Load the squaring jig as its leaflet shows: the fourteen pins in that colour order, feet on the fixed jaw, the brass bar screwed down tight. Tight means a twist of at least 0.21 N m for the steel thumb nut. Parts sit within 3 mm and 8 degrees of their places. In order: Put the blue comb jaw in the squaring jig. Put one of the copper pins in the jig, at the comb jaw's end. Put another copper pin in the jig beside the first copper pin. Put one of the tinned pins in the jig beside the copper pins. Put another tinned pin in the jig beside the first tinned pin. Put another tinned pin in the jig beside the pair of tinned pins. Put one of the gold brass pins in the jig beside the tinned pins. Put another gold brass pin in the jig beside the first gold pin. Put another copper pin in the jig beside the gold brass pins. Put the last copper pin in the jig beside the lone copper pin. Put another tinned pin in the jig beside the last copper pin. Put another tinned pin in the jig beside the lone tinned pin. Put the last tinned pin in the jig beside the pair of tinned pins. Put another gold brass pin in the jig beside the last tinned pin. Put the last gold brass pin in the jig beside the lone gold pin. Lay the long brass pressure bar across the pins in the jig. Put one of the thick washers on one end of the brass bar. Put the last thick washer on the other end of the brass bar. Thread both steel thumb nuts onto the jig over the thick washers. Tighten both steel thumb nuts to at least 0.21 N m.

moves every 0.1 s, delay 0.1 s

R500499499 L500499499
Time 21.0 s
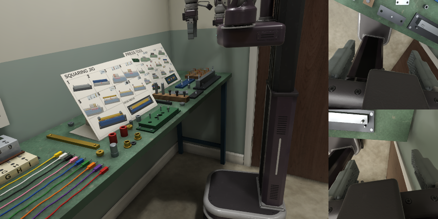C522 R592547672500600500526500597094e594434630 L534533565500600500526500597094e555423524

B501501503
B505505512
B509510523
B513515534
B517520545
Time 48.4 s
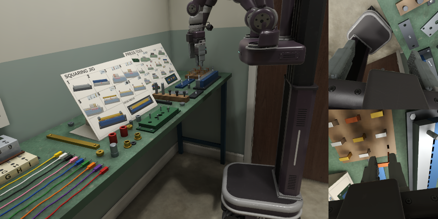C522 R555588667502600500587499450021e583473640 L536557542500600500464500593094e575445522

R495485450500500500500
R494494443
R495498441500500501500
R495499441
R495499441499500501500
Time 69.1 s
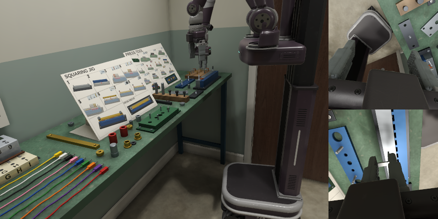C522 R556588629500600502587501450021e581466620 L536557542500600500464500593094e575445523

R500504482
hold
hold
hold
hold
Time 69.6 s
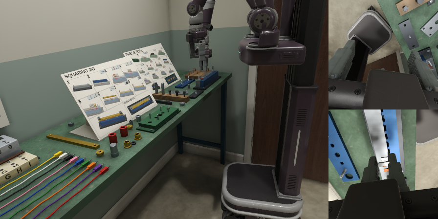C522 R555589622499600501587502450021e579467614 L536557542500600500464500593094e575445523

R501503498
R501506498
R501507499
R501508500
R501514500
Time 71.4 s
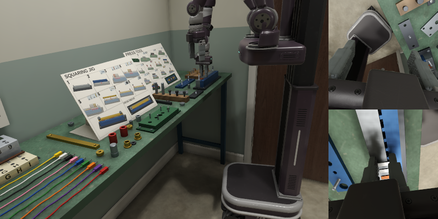C522 R556600621499600501587502450021e573476616 L536557542500600500464500593094e575445522

hold
R501499500500500500510
hold
hold
hold
R498496512
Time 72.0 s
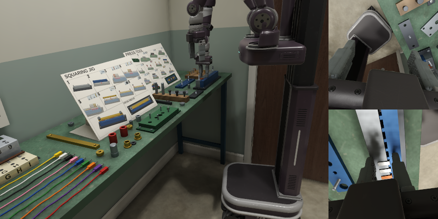C522 R556600622499600501587501450031e573476616 L536557542500600500464500593094e575445522

R493491534
R489490551499500499500
R487495559
R486499561
R486500561500500499500
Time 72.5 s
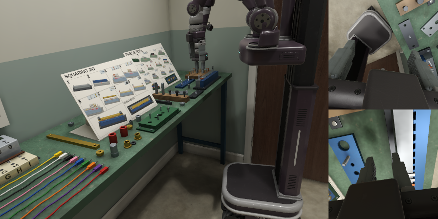C522 R551597641500600499587500450031e575476628 L536557542500600501464500593094e575445522

R487499561
R487499561501500499500
R487503559
R488510555
R492514540501500500500
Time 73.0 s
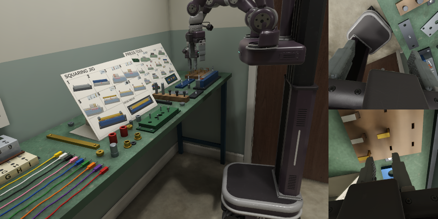C522 R542597675502600498587498450031e575488646 L536557542500600501464500593094e575445522

R496514517
R499509503
hold
hold
hold
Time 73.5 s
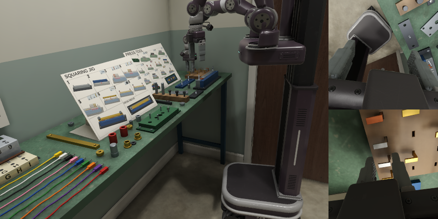C522 R540603686502600499587498450031e575498651 L536557542500600500464500593094e575445522

R501500499
R501500499500500500479
hold
hold
hold
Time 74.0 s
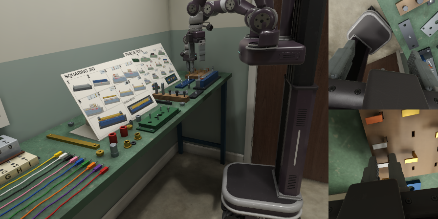C522 R540604686502600499587498450021e575499651 L536557542500600500464500593094e575445522

R500490499
R500475499
R502464492
R506461478
R511469461500500500500
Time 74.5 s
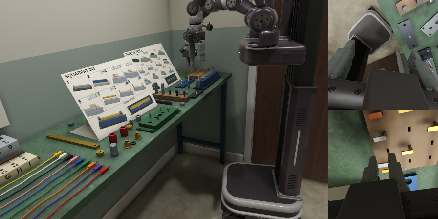C522 R540595685502600499587498450021e576491649 L536557542500600500464500593094e575445522

R516484446500500500500
R518495439
R518498437500500500500
R518499436
R518499436499500501500
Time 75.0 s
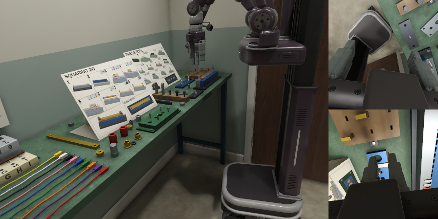C522 R548587657500600501587500450021e580472633 L536557542500600500464500593094e575445523

R518502438499500501500e498486470 Le500501500
R518507442
R513508457
R506504480
R502501495
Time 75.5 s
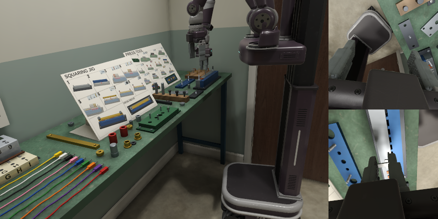C522 R557589626499600501587501450021e579467618 L536557542500600500464500593094e575445522

R502500500500500501500
hold
R501499499
hold
R500501499
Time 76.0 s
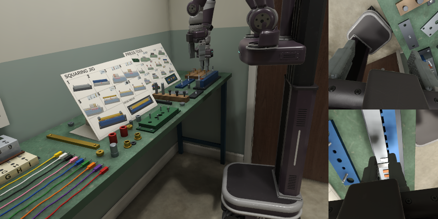C522 R558590625499600501587502450021e579467617 L536557542500600500464500593094e575445522

R500504499
R501506499
R501507500
R501511500
R501517499
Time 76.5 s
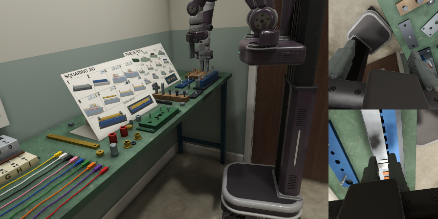C522 R558593625499600501587501450021e577469618 L536557542500600500464500593094e575445522

R501517499
R501511499
R501505499
hold
hold
